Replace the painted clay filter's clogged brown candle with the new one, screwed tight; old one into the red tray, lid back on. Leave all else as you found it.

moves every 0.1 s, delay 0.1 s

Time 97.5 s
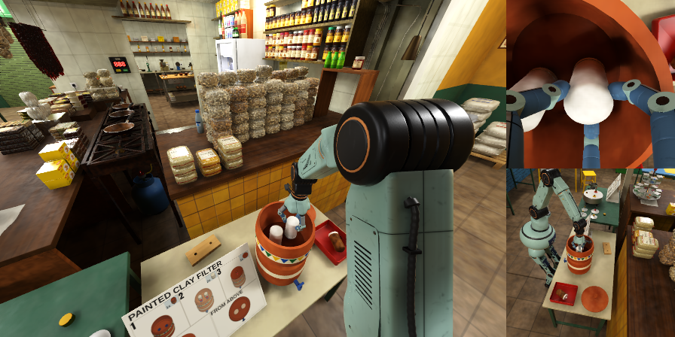C535 R544646359500600500594500467044t500468646i524514646m475515646e544525296

R498500499500553500500
R498500499500553500500
R498500499500543500500
R498500500500533500500t500519493i476486487m524484487
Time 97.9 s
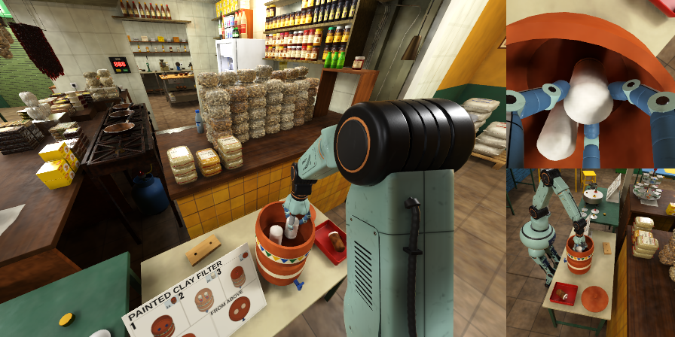C535 R544646359500600500544500410044t500468646i524514646m475515646e544525295

R499500500500518500500t500507498i491495497m509494497
R499499500t500499500i501500500m499500500
Rt500497500i502502500m497502500
Rm498501500
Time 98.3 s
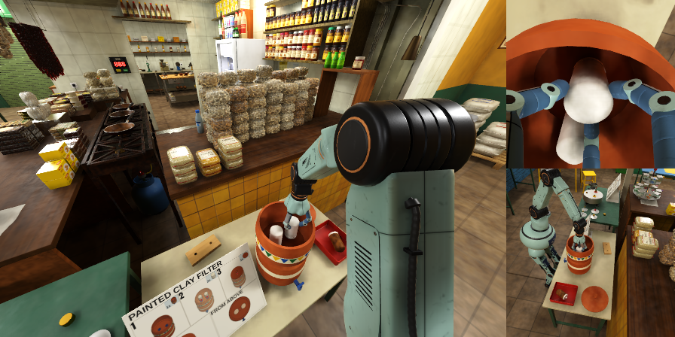C535 R543646359500600500522500402048t500466646i527515646m474516646e544525295

hold
R500499500500498500500t500501500
R500496500500487500500t500502500
R500492500500475500500
